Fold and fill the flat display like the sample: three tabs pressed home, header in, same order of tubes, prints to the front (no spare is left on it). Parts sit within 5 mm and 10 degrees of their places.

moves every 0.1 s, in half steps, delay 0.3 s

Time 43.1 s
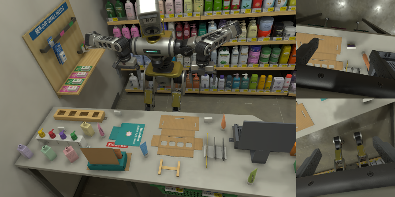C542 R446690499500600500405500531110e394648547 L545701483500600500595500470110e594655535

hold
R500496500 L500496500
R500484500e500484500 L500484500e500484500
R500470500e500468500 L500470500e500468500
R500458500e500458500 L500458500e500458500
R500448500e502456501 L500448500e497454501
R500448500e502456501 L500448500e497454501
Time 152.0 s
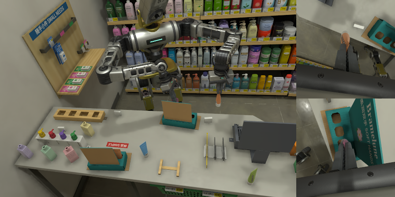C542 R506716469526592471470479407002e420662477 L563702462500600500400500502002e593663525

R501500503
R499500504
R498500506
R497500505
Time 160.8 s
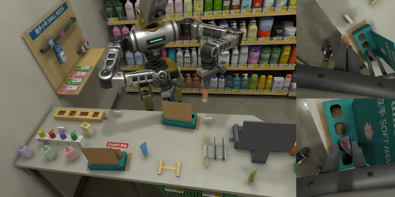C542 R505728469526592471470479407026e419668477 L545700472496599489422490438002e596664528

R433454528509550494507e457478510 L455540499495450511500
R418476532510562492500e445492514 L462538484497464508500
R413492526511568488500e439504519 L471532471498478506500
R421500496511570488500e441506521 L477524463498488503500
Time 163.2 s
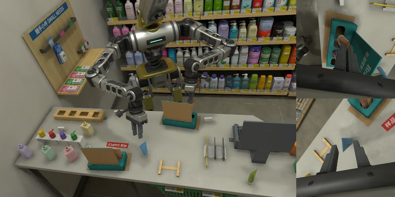C542 R455716414491591460431523568033e403667481 L526716463493598480470479407002e585673519

hold
R502500501
hold
hold
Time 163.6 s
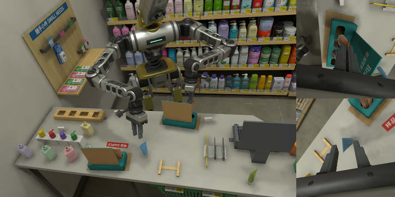C542 R455716414491591460431523568033e404667481 L526716463493598480470479407002e585673519

hold
hold
hold
hold
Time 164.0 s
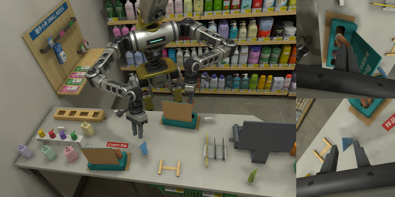C542 R455716414491591460431523568033e404667481 L526716463493598480470479407002e585673519

hold
hold
hold
hold
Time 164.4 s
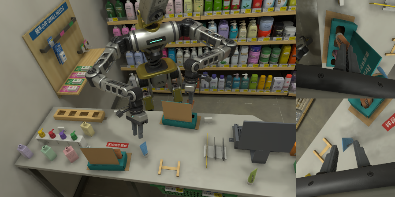C542 R455716414491591460431523568033e404667481 L526716463493598480470479407002e585673519

hold
hold
hold
hold
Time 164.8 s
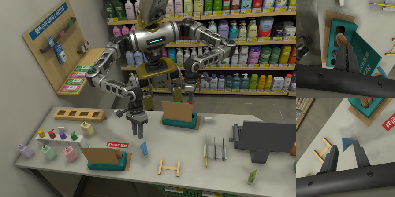C542 R455716414491591460431523568033e404667481 L526716463493598480470479407002e585673519

hold
hold
hold
hold
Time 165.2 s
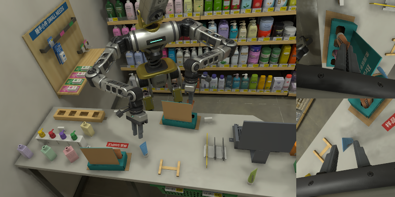C542 R455716414491591460431523568033e404667481 L526716463493598480470479407002e585673519

hold
hold
hold
hold
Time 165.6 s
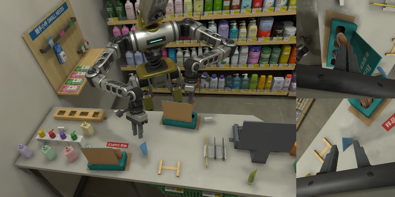C542 R455716414491591460431523568033e404667481 L526716463493598480470479407002e585673519

L503500499
L504500498
L507502497
L509502497
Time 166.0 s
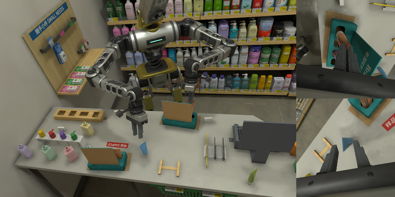C542 R455716414491591460431523568033e404667481 L527716463493598480469479407002e585673519

L509502497
L508502496
L507502497
L506502499
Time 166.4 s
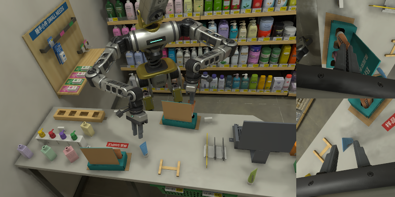C542 R455716414491591460431523568033e404667481 L528716462493598480470479407002e586673520

hold
hold
hold
hold
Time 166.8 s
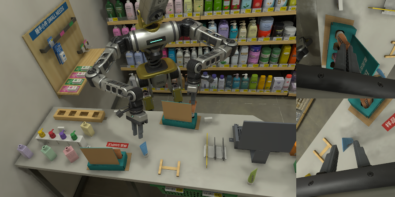C542 R455716414491591460431523568033e404667481 L530717462493598480470479407002e587674520

hold
hold
hold
hold
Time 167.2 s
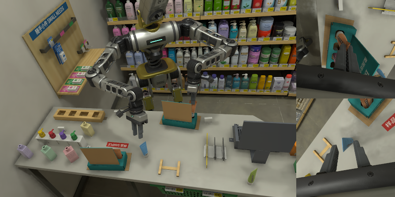C542 R455716414491591460431523568033e404667481 L530717462493598480470479407002e587674520

hold
hold
hold
hold
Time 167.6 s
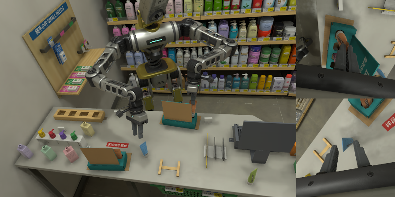C542 R455716414491591460431523568033e404667481 L529717462493598480470479407002e587674520

hold
hold
hold
hold
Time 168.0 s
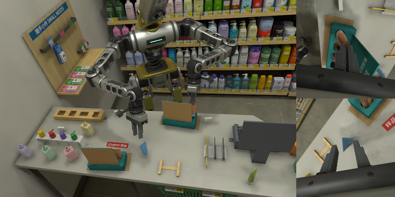C542 R455716414491591460431523568033e404667481 L529717462493598480470479407002e587674520

hold
hold
hold
hold
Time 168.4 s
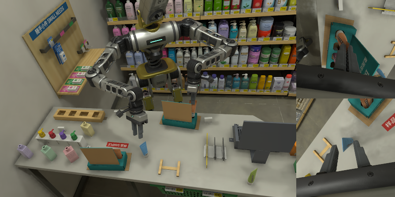C542 R455716414491591460431523568033e404667481 L529717462493598480470479407002e587674520

hold
hold
hold
hold
